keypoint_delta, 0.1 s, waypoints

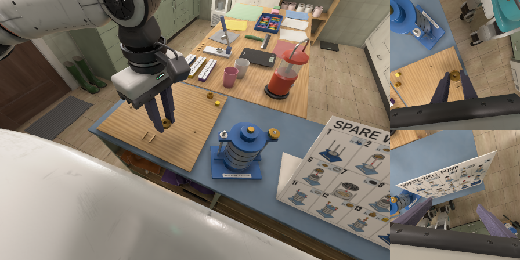R 481 159 41, 0 100 0, 62 0 -78, 128. L -79 310 246, 0 100 1, -62 1 -78, 29. Base. Head 23 54. Camera 1360, 0 81 58, 100 0 0

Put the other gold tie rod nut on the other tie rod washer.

R500500500499500500500500501 L509492490507499503493500493 B500500500 E496495
